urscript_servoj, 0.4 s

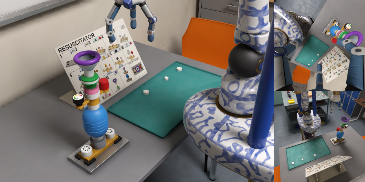R joints -76 -2 -32 93 -1 88 38, 318 241 465, 0 0 -100, 99 10 0, 106, tips 0 -61 147, 53 30 146, -53 31 146. Torso joints 521. Base. Camera -248 896 833, 54 -64 -55, -78 -63 -3
servoj([-1.3223, -0.0304, -0.5585, 1.6247, -0.0116, 1.5415, 0.6606])
rq_move(64)
set_thumb([0.000, -0.061, 0.147])
set_index([0.053, 0.030, 0.146])
set_middle([-0.053, 0.031, 0.146])
set_torso([0.521])
set_base([0.000, 0.000, 0.0000])

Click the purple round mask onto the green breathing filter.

servoj([-1.3206, -0.0291, -0.5576, 1.6306, -0.0103, 1.5360, 0.6597])
set_middle([-0.054, 0.031, 0.146])
set_base([0.000, 0.000, 0.0002])
